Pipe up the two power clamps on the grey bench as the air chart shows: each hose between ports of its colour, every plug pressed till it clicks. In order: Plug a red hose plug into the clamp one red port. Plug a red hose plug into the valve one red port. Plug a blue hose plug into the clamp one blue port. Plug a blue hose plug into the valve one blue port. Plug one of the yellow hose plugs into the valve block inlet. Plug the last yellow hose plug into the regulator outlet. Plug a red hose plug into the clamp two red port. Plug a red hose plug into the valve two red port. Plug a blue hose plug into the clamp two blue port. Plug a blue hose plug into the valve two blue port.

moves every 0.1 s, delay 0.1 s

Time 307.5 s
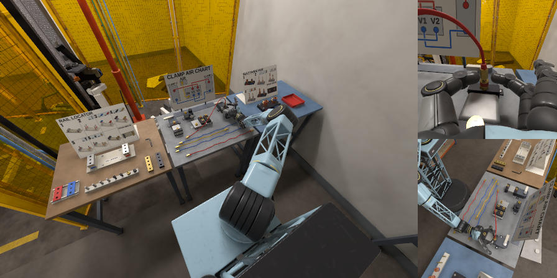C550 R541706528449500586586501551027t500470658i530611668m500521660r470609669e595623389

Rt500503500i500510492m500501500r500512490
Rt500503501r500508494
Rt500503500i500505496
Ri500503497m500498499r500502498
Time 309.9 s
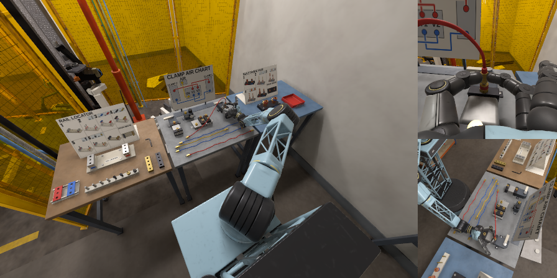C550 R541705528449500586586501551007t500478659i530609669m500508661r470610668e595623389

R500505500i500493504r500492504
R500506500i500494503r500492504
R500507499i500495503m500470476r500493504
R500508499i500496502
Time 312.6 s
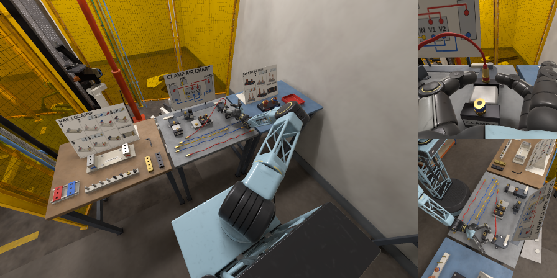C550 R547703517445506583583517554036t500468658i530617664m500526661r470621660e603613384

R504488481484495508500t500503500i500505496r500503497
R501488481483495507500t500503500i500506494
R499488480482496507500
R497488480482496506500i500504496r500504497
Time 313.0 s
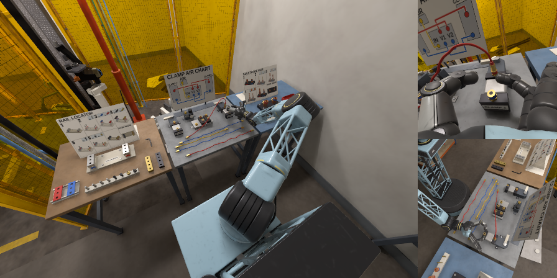C550 R548698509438519576576539552033t500471658i530620661m500527660r470621660e603598381

R494487480482496504500
R491487481481497503500r500503497
R487487480481497502500r500501499
R485488480480497501500
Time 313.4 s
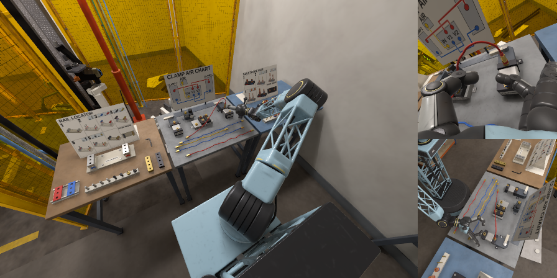C550 R544693500434535567571556542033t500471658i530621661m500527660r470625657e598581379

R482488480480498500500
R480488480481499498500i500505496
R478489480481499497500
R475489481481500497500
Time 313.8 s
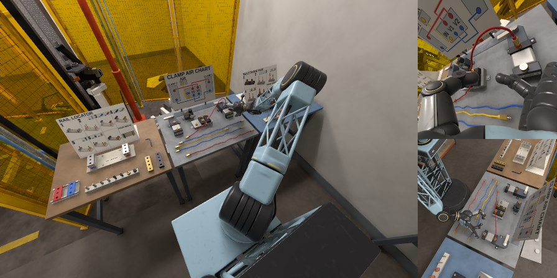C550 R538690492433550555571565527032t500471658i530623659m500527660r470625657e588569379

R472490481481500496500i500501499
R470491480481501495500
R468492480481502494500
R467493481481503493500
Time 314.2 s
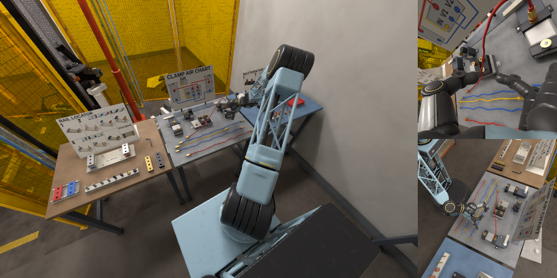C550 R525686482438568538575565505032t500471658i530625657m500527660r470625657e564551379

R466494482482503492500
R464496482483504491500
R464498482484505491500
R464499483485506491500
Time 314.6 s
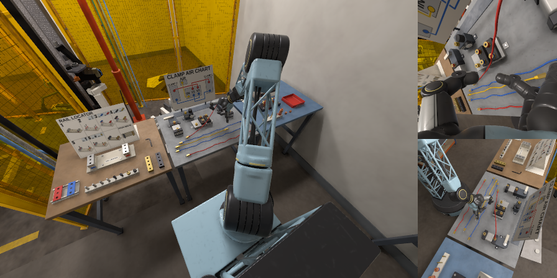C550 R511684474449582524582555484033t500471658i530625657m500527660r470625657e541543378

R464501484486507491500
R464502484486507491500
R463504484487508491500
R463506485488510491500
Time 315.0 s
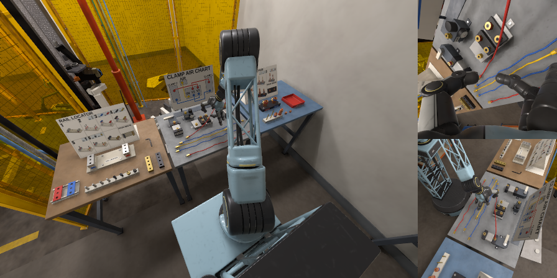C550 R499685467460591513585542468033t500471658i530625657m500527660r470625657e524541376

R462509485488511490500
R462511486489512490500
R462513486490513490500
R464515486492514490500
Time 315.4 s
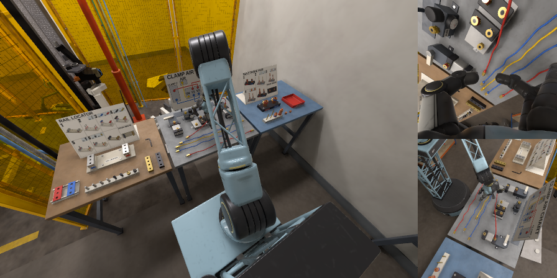C550 R482690460475597502580522445033t500471658i530625657m500527660r470625657e497545373

R466516487493514490500
R467518488494515490500
R469521489496516491500
R471523490497516491500
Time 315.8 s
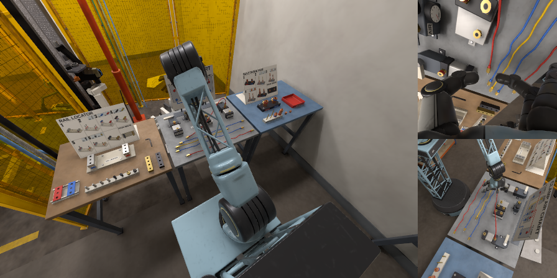C550 R468698455489599497567505426033t500471658i530625657m500527660r470625657e476553369

R474524491498516491500
R475526491500516491500
R481520494501513493500
R492510497
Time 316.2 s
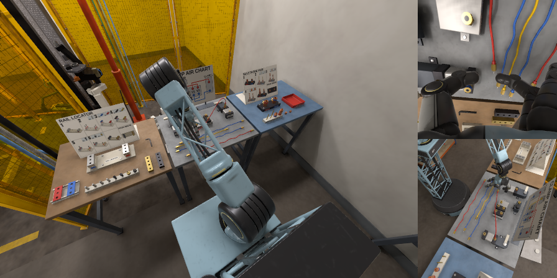C550 R458708451500600497549497413033t500471658i530625657m500527660r470625657e460563365

hold
R501499500
hold
hold
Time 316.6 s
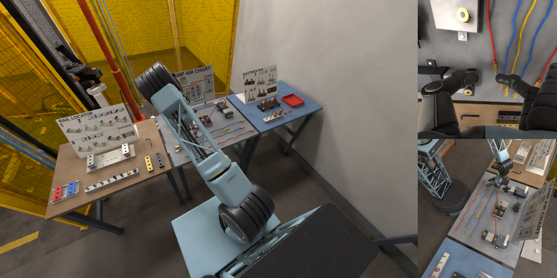C550 R458709451501600497548497412033t500471658i530625657m500527660r470625657e459564365

R501513494501502497500
R502526487502504494500
R500532483502504493500
R501529485503503493500
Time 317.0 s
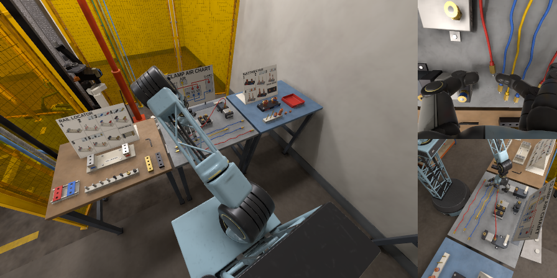C550 R458716447506600498545496411033t500471658i530625657m500527660r470625657e455567363

R503523492
R502518497
R502514500
R501511500
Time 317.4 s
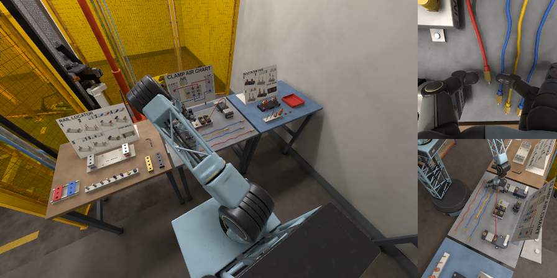C550 R459725445511599500543496410033t500471658i530625657m500527660r470625657e449574361

R500505499
hold
hold
hold
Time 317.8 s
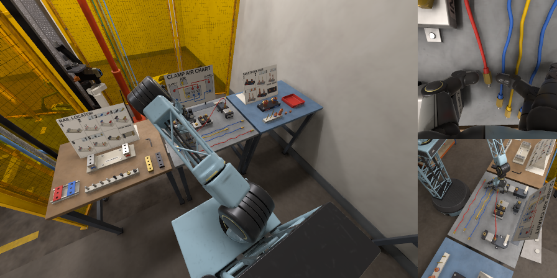C550 R459727444511599500543496410032t500471658i530625657m500527660r470625657e449575362

Rt500502500m500498500
Rt500505500m500495500
Rm500495500
Rt500504500m500495500
Rt500503500m500495500
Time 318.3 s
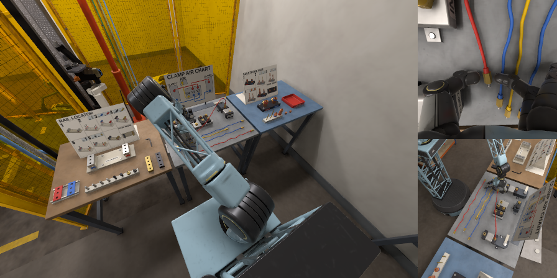C550 R459727444511599500543496410024t500475658i530625657m500522660r470625657e449575362

Rt500503500m500495500
Rt500503500m500495500
Rt500504500m500495500
Rt500504500m500495500
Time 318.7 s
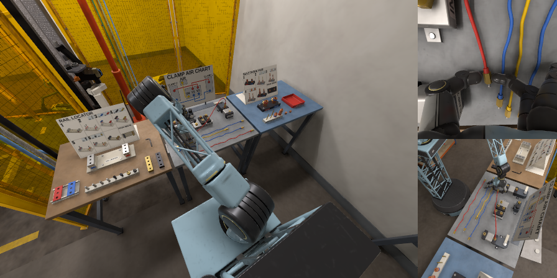C550 R459727444511599500542496410017t500477658i530625657m500517660r470625657e449575362

Rt500504500m500495500
Rt500500499m500499499
Rt500502498i500498502m500495497r500497502
R500499500t500504498i500497503m500494497r500495504
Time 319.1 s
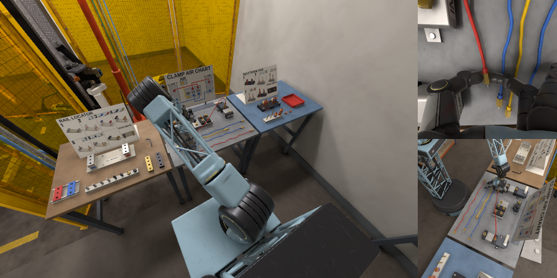C550 R459727444511599500542496410011t500480658i530625657m500514661r470625657e449575362

R500493501r500495504
R500486501r500497503
R500482500t500504498i500498502m500494498r500496503
R500483500i500497503m500493497r500494505
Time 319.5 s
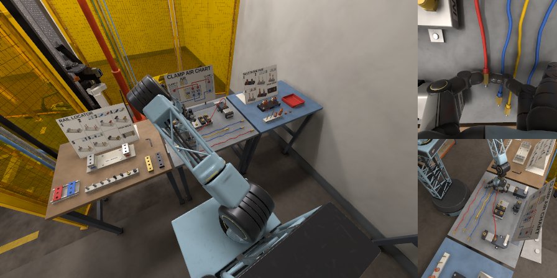C550 R459723445511599501543496410008t500481658i530622660m500512660r470620661e450572361

R500490500t500505497i500495504m500492496r500492506
Rt500506497i500495504m500492496r500493505
Ri500497502m500491495r500493504
Rt500507497i500499501m500490495r500494504
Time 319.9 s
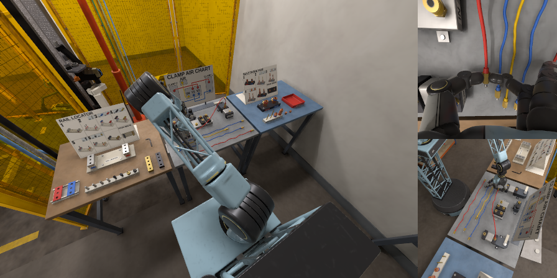C550 R459720445511599500543496410008t500481658i530614666m500512660r470611667e450570360

Ri500499500m500489494r500494504
Rt500508496m500488494r500494504
Ri500499500m500487493r500494503
hold
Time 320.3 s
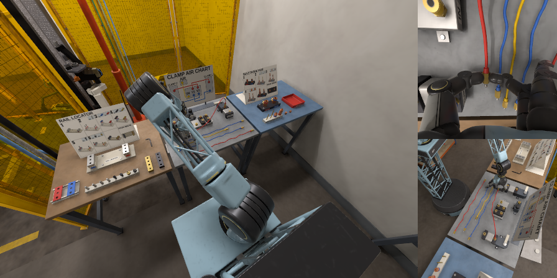C550 R459720445511599500543496410007t500482658i530608670m500512660r470604672e450570360

Rt500509495i500503498m500486492r500496502
Ri500503498r500495502
R501493500504496499500
R502484501509491499500
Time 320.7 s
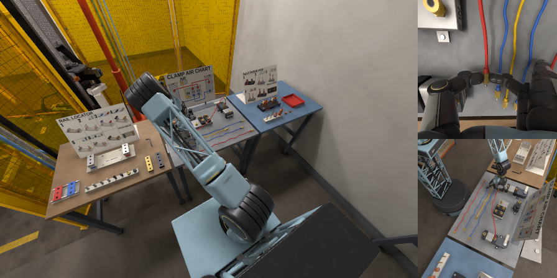C550 R459720445511599501543496410007t500482658i530606672m500512661r470598675e450570360

R503479501513487499500t500510494m500484490r500498501
R505479502514486499500t500511494m500482489
R505480503514486499500t500512494m500481489r500501500
R505480504514487499500t500512493i500505497m500480488r500503499
